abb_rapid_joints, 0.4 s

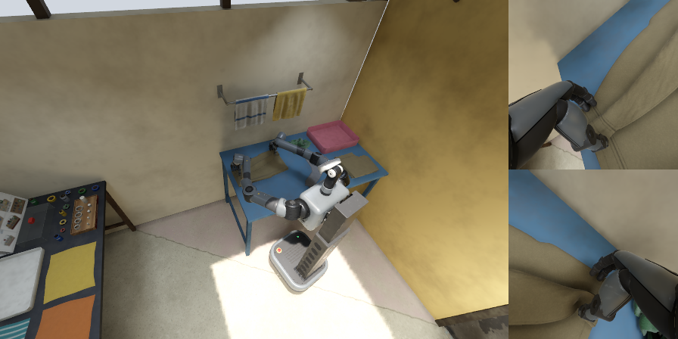R joints 64 30 -49 49 50 -70 38, 763 -218 39, -22 4 -98, 96 -18 -22, 60, tips 17 9 124, 27 85 125, 6 85 124, -16 85 121. L joints 68 40 -65 63 70 -64 26, 730 189 39, -25 4 -97, -95 18 26, 60, tips 17 -8 124, 27 -85 125, 6 -85 125, -16 -85 121. Torso joints 587. Base. Camera -308 827 1469, 52 -40 -75, -57 -82 5
T_ROB_R: MoveAbsJ [64.4,30.2,-49.1,49.2,49.7,-69.8,38.4], vmax, fine, tool0;
T_ROB_R: g_MoveTo 59.9;
T_ROB_R: Set_thumb [17.0,8.8,123.6];
T_ROB_R: Set_index [27.0,84.9,124.8];
T_ROB_R: Set_middle [5.6,85.3,124.4];
T_ROB_R: Set_ring [-16.0,84.7,121.3];
T_ROB_L: MoveAbsJ [68.1,40.2,-64.8,62.5,69.7,-64.4,26.1], vmax, fine, tool0;
T_ROB_L: g_MoveTo 60.3;
T_ROB_L: Set_thumb [17.2,-8.3,123.8];
T_ROB_L: Set_index [27.0,-85.1,124.6];
T_ROB_L: Set_middle [5.6,-85.0,124.6];
T_ROB_L: Set_ring [-16.0,-85.3,121.4];
Set_torso [586.5];
Set_base [0.0,0.0,0.0];

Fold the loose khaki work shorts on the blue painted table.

T_ROB_R: MoveAbsJ [64.9,29.6,-49.4,47.9,49.4,-68.8,38.2], vmax, fine, tool0;
T_ROB_R: g_MoveTo 60.3;
T_ROB_R: Set_thumb [16.9,8.6,123.2];
T_ROB_R: Set_index [26.9,85.7,124.5];
T_ROB_R: Set_middle [5.6,85.0,124.4];
T_ROB_R: Set_ring [-16.0,84.7,121.2];
T_ROB_L: MoveAbsJ [68.7,39.1,-64.9,60.5,69.8,-64.2,25.3], vmax, fine, tool0;
T_ROB_L: g_MoveTo 60.6;
T_ROB_L: Set_thumb [17.1,-7.9,123.9];
T_ROB_L: Set_index [26.8,-84.9,124.4];
T_ROB_L: Set_middle [5.6,-85.7,124.7];
T_ROB_L: Set_ring [-16.2,-85.4,121.4];
Set_base [0.2,0.0,0.0];
